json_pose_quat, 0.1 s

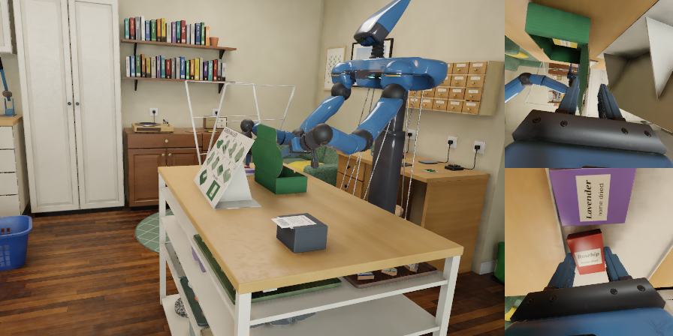R 651 -257 860, 2 -17 -99, 99 13 0, 53. L 670 304 1030, 13 -87 -48, 99 11 7, 36. Base. Camera 1389 1654 1309, -38 -90 -22, -93 38 5
{"right": {"position": [0.651, -0.257, 0.860], "rotation": [0.065, 0.657, 0.749, -0.056], "gripper": 0.053}, "left": {"position": [0.670, 0.304, 1.030], "rotation": [0.398, 0.586, 0.631, -0.317], "gripper": 0.036}, "base": [0.000, 0.000, 0.000]}

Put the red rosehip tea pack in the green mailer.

{"right": {"position": [0.650, -0.256, 0.884], "rotation": [0.091, 0.627, 0.773, -0.036], "gripper": 0.047}}
